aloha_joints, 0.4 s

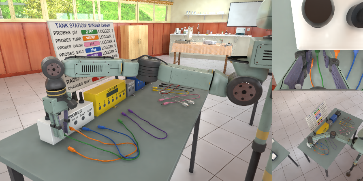R joints -5 97 -88 52 94 -96 57, 802 347 56, 0 0 -100, 0 -100 0, 25. Torso joints 619. Base. Camera 275 750 436, 44 -83 -34, -89 -47 0
[-0.084, 1.693, -1.534, 0.908, 1.645, -1.677, 1.001, 0.21, 0.619, 0.000, 0.000, 0.000]

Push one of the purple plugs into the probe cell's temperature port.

[0.066, 1.749, -1.512, 1.140, 1.709, -1.701, 1.141, 0.47, 0.618, 0.000, 0.000, 0.000]
